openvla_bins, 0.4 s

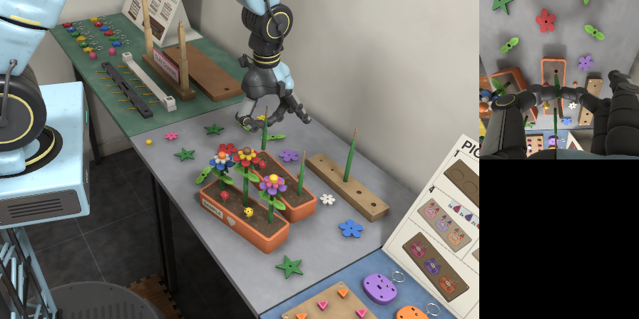R 64 -83 1126, 3 75 66, 85 -36 38, 3, tips 0 -16 157, 30 98 175, 0 11 160, -30 103 173. Camera 794, 2 -78 -63

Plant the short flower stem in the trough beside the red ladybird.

127 140 139 129 130 126 0 128 128 128 128 128 128 128 128 128 128 128 128
